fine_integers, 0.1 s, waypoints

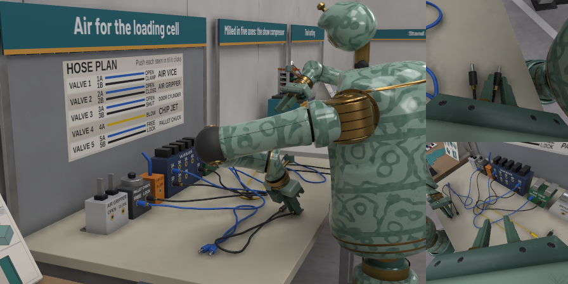R 434 -440 267, 44 63 -64, 82 -58 -1, 28. L 274 -61 19, -26 -51 -82, -89 46 0, 15. Base. Camera -96 1416 532, 39 -90 -20, -92 -40 0
43361,-44024,26742,-22508,-11623,-10476,2842,27441,-6052,1893,13429,-22097,4250,1537,0,0,0

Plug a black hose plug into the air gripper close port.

43391,-43997,26757,-22582,-11595,-10488,2842,27441,-6052,1493,13537,-22041,4295,1430,33,0,-8
